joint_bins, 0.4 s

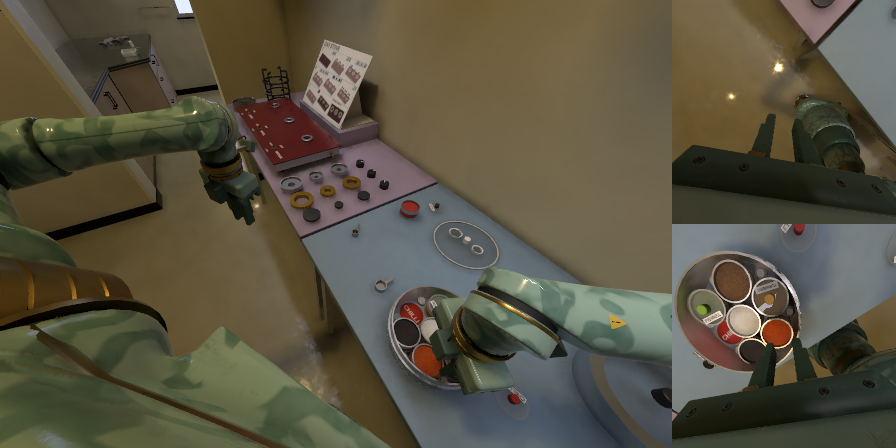R joints 95 25 -106 130 -129 93 -47, 301 -72 112, 0 0 -100, -82 -58 1, 23. L joints 120 89 -116 125 124 -108 71, 341 409 181, -1 1 -100, 0 -100 -1, 25. Torso joints 357. Base. Camera 127 40 553, 59 34 -73, 50 -87 0

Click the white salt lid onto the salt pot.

128 128 128 128 128 128 128 54 128 129 128 128 128 128 128 57 128 134 170 85
